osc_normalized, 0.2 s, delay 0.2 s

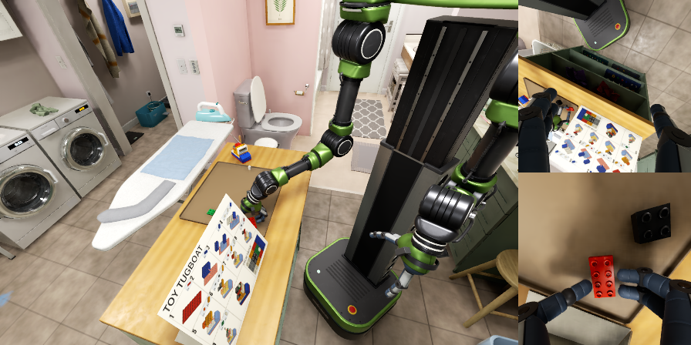R 498 -283 16, 2 -1 -100, -95 31 -3, 31, tips 0 -24 129, 12 24 130, -12 24 130. L 360 212 265, 4 -40 -92, 56 77 -31, 126, tips 0 75 145, 12 -74 147, -12 -74 147. Base. Camera 787 325 880, -37 -66 -65, -84 54 -6

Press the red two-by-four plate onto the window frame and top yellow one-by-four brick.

[0.000, 0.000, 0.000, 0.000, 0.000, 0.000, 0.72, 0.000, 0.017, 0.000, 0.000, -0.016, 0.000, 0.000, -0.014, 0.000, 0.000, 0.000, 0.000, 0.000, 0.000, 0.000, -1.00, 0.000, 0.000, 0.000, 0.000, 0.000, 0.000, 0.000, 0.000, 0.000, 0.000, 0.000, 0.000]
